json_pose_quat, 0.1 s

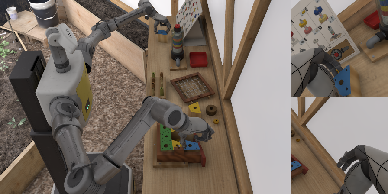R 612 -382 343, 0 0 -100, 94 34 0, 66, tips 12 10 134, 25 92 135, 7 92 135, -11 43 71. L 501 805 72, 0 0 -100, -100 -10 -1, 56, tips 12 -10 134, 26 -83 136, 7 -82 135, -11 -43 71. Base. Camera 517 -1117 1268, -7 73 -69, 100 3 -7
{"right": {"position": [0.612, -0.382, 0.343], "rotation": [0.002, -0.572, -0.820, 0.000], "gripper": 0.066, "thumb": [0.012, 0.010, 0.134], "index": [0.025, 0.092, 0.135], "middle": [0.007, 0.092, 0.135], "ring": [-0.011, 0.043, 0.071]}, "left": {"position": [0.501, 0.805, 0.072], "rotation": [0.003, -0.741, 0.671, -0.001], "gripper": 0.056, "thumb": [0.012, -0.010, 0.134], "index": [0.026, -0.083, 0.136], "middle": [0.007, -0.082, 0.135], "ring": [-0.011, -0.043, 0.071]}, "base": [0.000, 0.000, 0.000]}

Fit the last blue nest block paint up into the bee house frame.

{"right": {"ring": [-0.011, 0.044, 0.071]}, "left": {"position": [0.500, 0.804, 0.072], "gripper": 0.055, "thumb": [0.012, -0.011, 0.134], "index": [0.026, -0.086, 0.136], "middle": [0.007, -0.077, 0.135]}}
